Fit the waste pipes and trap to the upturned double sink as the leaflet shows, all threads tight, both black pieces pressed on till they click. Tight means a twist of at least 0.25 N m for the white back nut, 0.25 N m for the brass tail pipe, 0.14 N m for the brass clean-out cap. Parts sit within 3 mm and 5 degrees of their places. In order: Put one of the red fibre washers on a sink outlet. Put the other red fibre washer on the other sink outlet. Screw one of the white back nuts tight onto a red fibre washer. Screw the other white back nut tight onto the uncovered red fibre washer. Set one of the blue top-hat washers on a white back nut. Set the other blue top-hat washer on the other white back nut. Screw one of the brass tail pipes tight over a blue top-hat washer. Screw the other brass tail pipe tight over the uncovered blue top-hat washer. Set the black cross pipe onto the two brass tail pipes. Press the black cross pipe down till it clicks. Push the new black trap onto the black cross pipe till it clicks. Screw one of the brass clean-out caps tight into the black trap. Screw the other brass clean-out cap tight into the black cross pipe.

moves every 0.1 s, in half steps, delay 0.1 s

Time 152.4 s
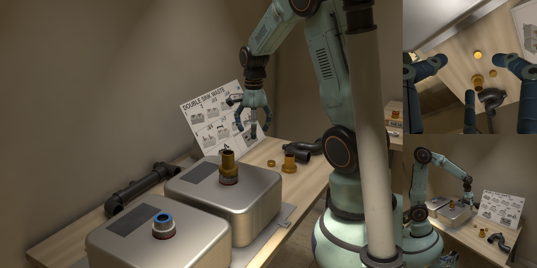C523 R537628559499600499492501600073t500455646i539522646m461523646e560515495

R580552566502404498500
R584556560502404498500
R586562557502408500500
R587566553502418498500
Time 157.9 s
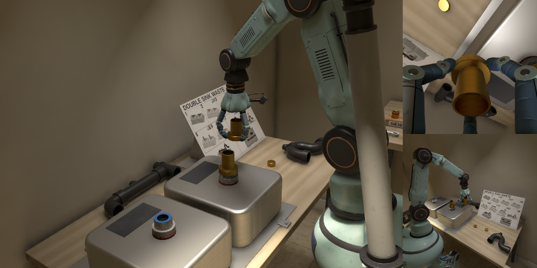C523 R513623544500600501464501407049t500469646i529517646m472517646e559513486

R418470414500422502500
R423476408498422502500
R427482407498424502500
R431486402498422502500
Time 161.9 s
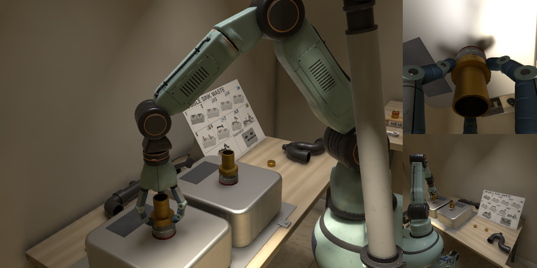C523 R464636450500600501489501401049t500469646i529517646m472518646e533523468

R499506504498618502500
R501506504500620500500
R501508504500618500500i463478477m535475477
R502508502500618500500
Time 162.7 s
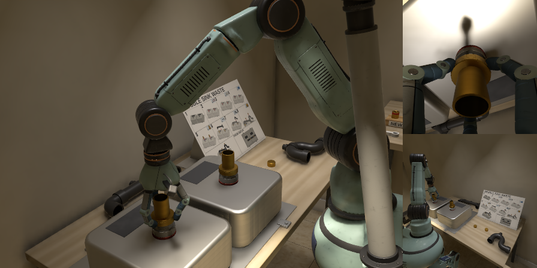C523 R465636450500600500402500521049t500469646i529517646m472517646e534523468

R502508502500618500500
R502508500500616498500
R502506500500620498500
R502506500502618498500
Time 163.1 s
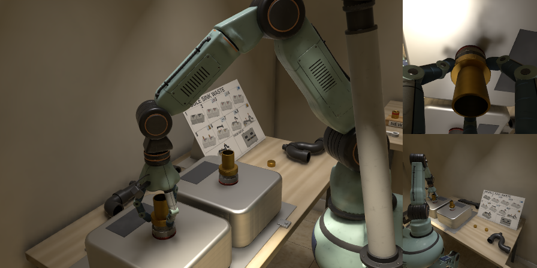C523 R465636450500600499464501593049t500469646i529516645m472517646e534523468

R502504500500618498500
R500504500500618498500
R500502500500620498500
R500502500500614498500
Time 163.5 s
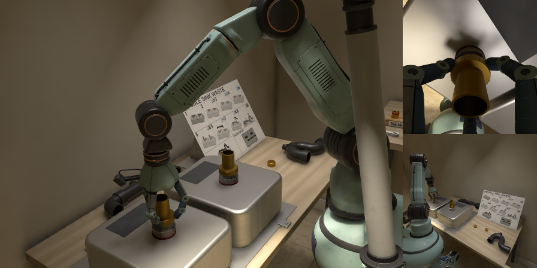C523 R464636450500600500550500587049t500469646i529517645m472517646e533523468

R500500500500592498500
R500502500500564498500t500523491i470483485m528481485
R500502500500536500500t500508498i489494497m510493497
R500500498500514500500t500499500i501500500m499500500
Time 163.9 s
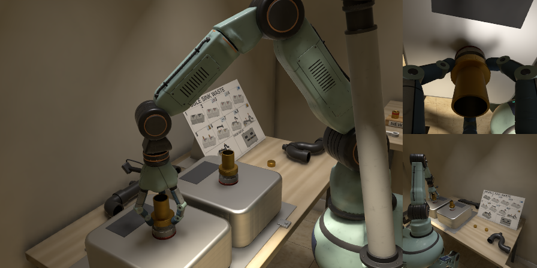C523 R464636450499600500586501551049t500468646i529517646m471517646e533523468

R500502498500500498500t500497500i503501500m498501500
R500502500500486498500t500495500i504502500m496502500
R502500500500460500500t500492500i506504500m493504500
R502498500500432500500t500493500i506503500
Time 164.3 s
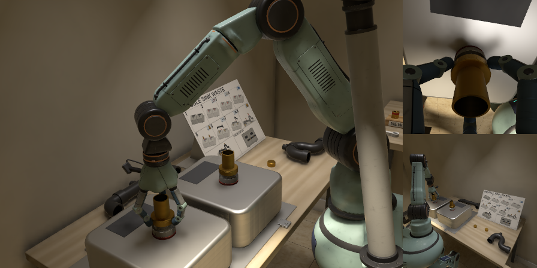C523 R464636450500600500579500562059t500463646i533519646m467519646e533523468

R502498500500412500500i503502501m496502500
R502500500500398500500
R502500500500392500500
R502500500500392500500
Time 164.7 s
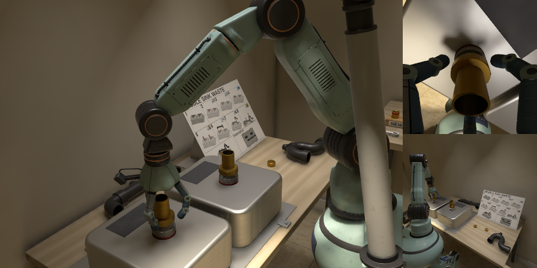C523 R465636450500600500517500598068t500458646i536521647m464521646e534523468

R502500502500392500500
R500500502500390500500
R500500502500392500500
R500500502500392500500
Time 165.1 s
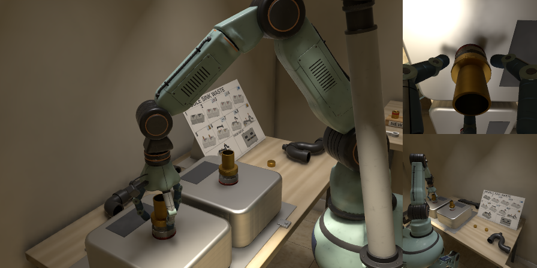C523 R465636450500600500439500579068t500458646i536521647m464521646e534522468

R500500502500394500500
R500500502500392500500
R500500502500394500500
R500500502500390500500
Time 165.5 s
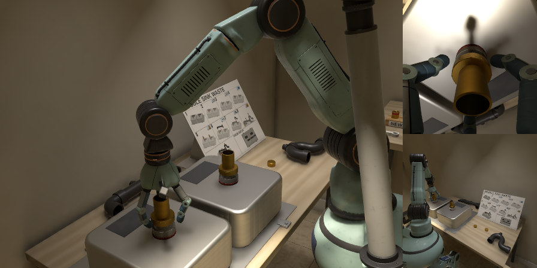C523 R465636450500600500402500520068t500458646i536521647m464521646e534522468

R498500502500392500500
R498500502500392500500
R498500502500392500500
R498500500500390500500
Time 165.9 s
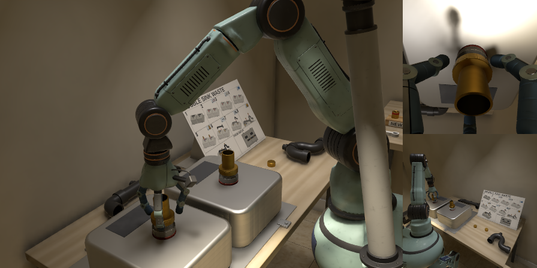C523 R465636451500600500425500434068t500458646i536521647m464521646e534523468

R498500500500392502500
R498500500500392502500
R498500500502392500500
R498500498502394500500t500504500i496497500m504498500
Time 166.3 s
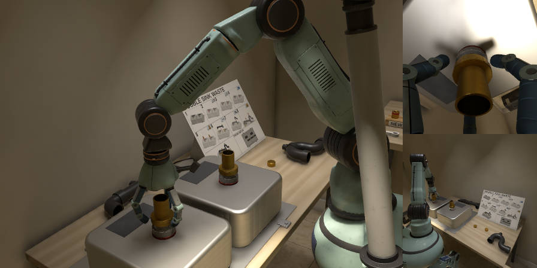C523 R464636451500600500487500401068t500458646i536521647m464521646e533523468

R498500498500406500500
R498500498500420500500t500504500i496497500
R500500498500444500500t500504500i495497500m504498500
R500500498500468500500t500504500i495497500m504498500
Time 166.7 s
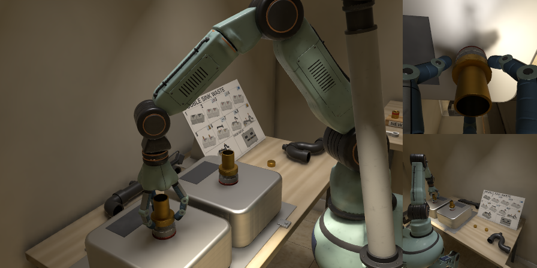C523 R464636450500600500554500416059t500462646i532519647m467519646e533523468

R500500500t500504500i500500499m504498500
Rt500504500i501500499m504498500
Rt500504500m499500500
Rt500499500i500499500m500499500
R500500500500504500500t500511497i484490495m515491495
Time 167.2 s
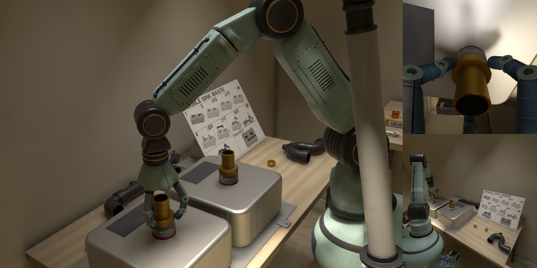C523 R464636450500600500559500419055t500467646i533519646m469518647e533523468

R500502500500526500500t500522491i469482486m531482485
R500502502500556500500t500531485i461477477m539478476
R502502502500586500500i461479477
R502500502500608500500t500529486m536478477
